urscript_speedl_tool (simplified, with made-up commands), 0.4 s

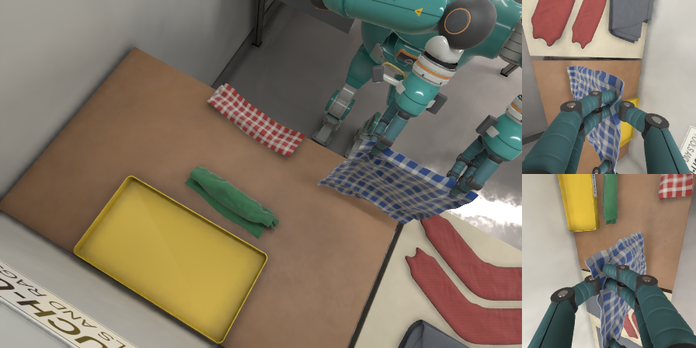R 260 559 248, -27 84 -47, 42 54 73, 0, tips 0 -9 145, 12 0 145, -12 1 146. L 399 556 172, -27 83 -48, -42 -55 -72, 0, tips 0 10 145, 12 0 145, -12 1 145. Base. Camera 1669, 6 95 32, 100 -7 0

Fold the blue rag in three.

right: speedl(in_tool([0.000, 0.000, 0.000, 0.00, 0.00, 0.00]), a=5)
right: rq_move(255)
right: set_thumb([0.000, 0.000, 0.000])
right: set_index([0.000, 0.000, 0.000])
right: set_middle([0.000, 0.000, 0.000])
left: speedl(in_tool([0.000, 0.000, 0.000, 0.00, 0.00, 0.00]), a=5)
left: rq_move(254)
left: set_thumb([0.000, 0.000, 0.000])
left: set_index([0.000, 0.000, 0.000])
left: set_middle([0.000, 0.000, 0.000])
set_base([0.000, 0.000, 0.000])
